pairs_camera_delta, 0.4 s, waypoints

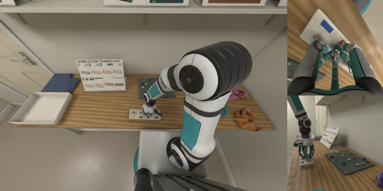R 44 144 800, 0 56 83, -99 -13 9, 29, tips 0 -22 147, 21 -6 147, 13 18 147, -13 18 146, -21 -7 146. Camera 782, 0 -57 -82

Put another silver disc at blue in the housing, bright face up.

grip=+6 thumb thumb_x=+0 thumb_y=-3 thumb_z=+0 index index_x=+4 index_y=-1 index_z=+0 middle middle_x=+1 middle_y=+2 middle_z=+0 ring ring_x=-1 ring_y=+3 ring_z=+1 little little_x=-3 little_y=-1 little_z=+1
